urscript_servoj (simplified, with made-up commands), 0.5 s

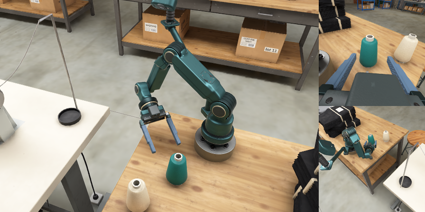R joints 55 48 111 -147 -87 12, 199 -6 95, 2 94 -34, 100 -2 0, 78. Camera 446 484 750, -31 -68 -66, -91 41 1
servoj([0.9686, 0.8413, 1.9430, -2.5636, -1.5221, 0.2096])
rq_move(7)

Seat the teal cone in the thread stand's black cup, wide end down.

servoj([0.9728, 0.8337, 1.9605, -2.5949, -1.5211, 0.1962])
